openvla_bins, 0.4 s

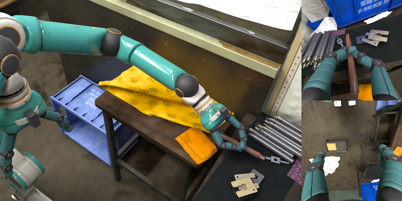R -237 96 627, 0 69 73, 61 -58 54, 126, tips 0 -75 146, 12 74 147, -12 74 147. L 263 131 877, 67 74 -1, -72 65 -25, 0, tips 0 9 144, 12 3 143, -12 -16 147. Camera 778, 0 -68 -73

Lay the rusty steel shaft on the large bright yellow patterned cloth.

128 128 128 128 128 128 255 128 128 128 128 128 128 128 128 128 92 87 137 128 123 123 0 128 128 128 128 128 128 128 129 128
